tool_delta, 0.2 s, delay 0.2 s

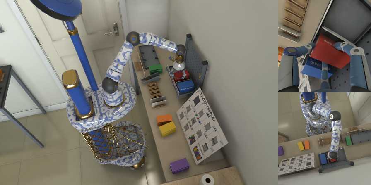R 206 1223 1107, 1 100 0, 98 -1 20, 59, tips 0 -36 146, 32 19 146, -34 19 146. Base. Camera 2217, -6 79 61, 100 8 0

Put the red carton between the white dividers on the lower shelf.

R500500505500500500502t500499500i502501500m499501500 B500500500
